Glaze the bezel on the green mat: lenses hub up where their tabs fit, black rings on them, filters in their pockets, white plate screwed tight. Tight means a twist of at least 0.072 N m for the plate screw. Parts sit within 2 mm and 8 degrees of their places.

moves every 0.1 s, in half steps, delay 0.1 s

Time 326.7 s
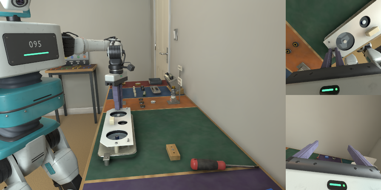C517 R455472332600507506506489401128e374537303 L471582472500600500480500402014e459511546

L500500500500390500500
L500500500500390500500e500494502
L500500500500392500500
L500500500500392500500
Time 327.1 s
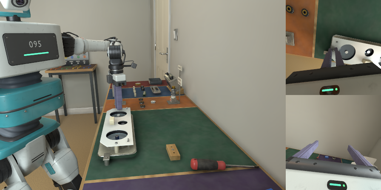C517 R455472332600507506506489401128e374537303 L471582472500600500560500420014e459511546

L500502500500390500500
L500500500500390500500
L500500500500390500500
L500500500500390500500
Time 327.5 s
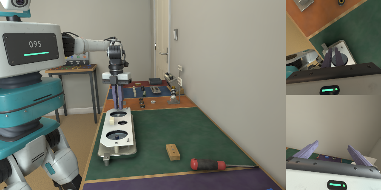C517 R455472332600507506506489401128e374537303 L471582472500600500598500480014e459511546

L500500500500392502500
L500500500500392502500e502496498
L500500500500390500500
L500500500500390500500
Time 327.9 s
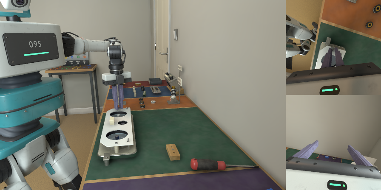C517 R455472332600507506507489401128e374537303 L471582472500600500574500568014e459511546

L500500500500392500500
L500500500500392500500
L500500500500390502500
L500500500500390502500
